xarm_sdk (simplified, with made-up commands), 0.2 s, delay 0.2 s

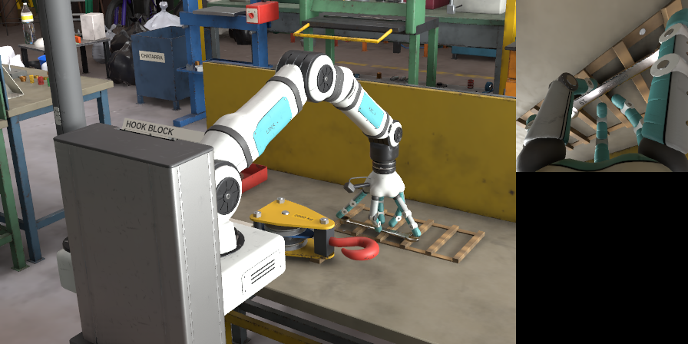R 735 -23 35, 0 0 -100, 100 0 0, 34, tips 0 -25 147, 111 -36 131, 15 21 147, -15 20 147, -113 -37 129. Base. Camera -803 -788 833, 74 57 -35, 59 -80 -4
arm.set_servo_cartesian([734.7, -23.0, 34.8, 179.8, 0.2, 89.9])
arm.set_gripper_position(184)
arm.move_thumb(0.0, -25.2, 146.6)
arm.move_index(110.9, -35.8, 131.1)
arm.move_middle(14.7, 20.5, 146.9)
arm.move_ring(-14.7, 20.1, 146.6)
arm.move_little(-112.7, -36.5, 129.2)
base.move(0.0, 0.0, 0.0)

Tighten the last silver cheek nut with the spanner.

arm.set_servo_cartesian([734.6, -15.5, 35.3, 179.8, 0.2, 89.9])
arm.set_gripper_position(188)
arm.move_thumb(0.0, -25.5, 146.9)
arm.move_index(112.8, -36.2, 129.3)
arm.move_middle(14.7, 20.7, 146.9)
arm.move_ring(-14.9, 20.6, 147.0)
arm.move_little(-113.0, -36.7, 128.9)
base.move(0.0, -0.1, 0.0)
